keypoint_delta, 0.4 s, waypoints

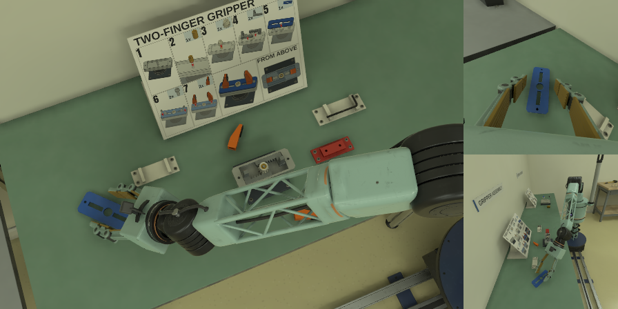R -308 1201 338, -67 68 30, 41 0 91, 80. Base. Camera 1244, -1 93 37, 100 1 0

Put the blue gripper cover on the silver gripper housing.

R496514502499500500498500500
